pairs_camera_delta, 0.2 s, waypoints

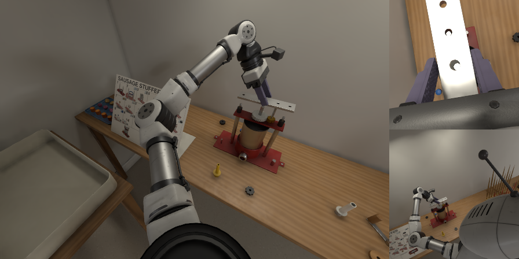R 253 -111 562, 50 79 36, -51 61 -61, 44. Base. Camera 615, 0 -71 -70

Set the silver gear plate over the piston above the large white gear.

position x=+0 y=+11 z=+11 grip=-10 | base forward=+0 left=+0 turn_left=+0.0
